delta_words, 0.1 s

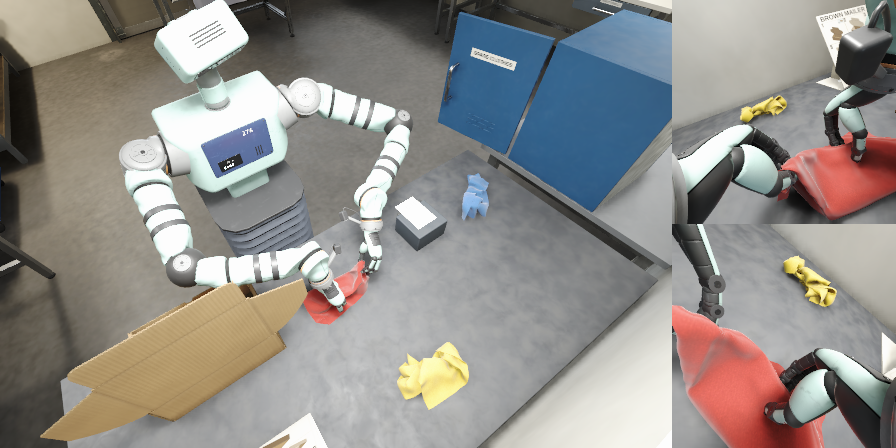R -67 895 420, -7 93 36, 50 34 -79, 20, tips 13 23 105, 18 55 106, 3 56 106. L 13 851 488, -42 87 -27, -54 0 84, 1, tips 13 -35 103, 17 -48 104, 4 -48 104. Base. Camera 925, -6 79 61, 100 7 0

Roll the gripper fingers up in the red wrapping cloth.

R left 1 away 2 tipaway 0 close 8t500504500i500495500m500495500 L up 1 close 1t501494498i500505498m500501500 B500500500
